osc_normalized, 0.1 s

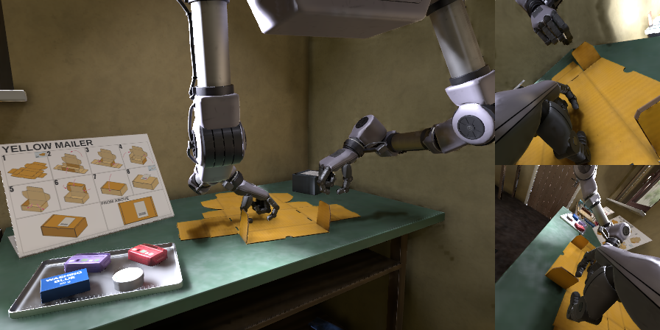R 266 -167 859, 1 12 -99, 2 99 12, 15, tips 15 26 109, 23 67 109, 5 44 74, -11 40 66, -27 37 59. L 352 26 773, 0 -10 -99, 2 99 -11, 26, tips 16 -18 108, 23 -75 109, 5 -44 74, -11 -40 66, -27 -38 59. Base. Camera -532 334 1109, 94 -29 -17, -30 -95 -3

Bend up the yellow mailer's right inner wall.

[0.075, -0.105, -0.037, 0.000, 0.000, 0.000, 0.52, -0.001, -0.019, 0.003, 0.004, 0.015, -0.001, 0.000, 0.000, 0.000, 0.000, 0.000, 0.000, 0.000, 0.000, 0.000, 0.000, 0.000, 0.000, 0.000, 0.000, 0.000, 0.39, 0.000, 0.000, 0.000, 0.000, 0.000, 0.000, 0.000, 0.000, 0.000, 0.000, 0.000, 0.000, 0.000, 0.000, 0.000, 0.000, 0.000, 0.000]
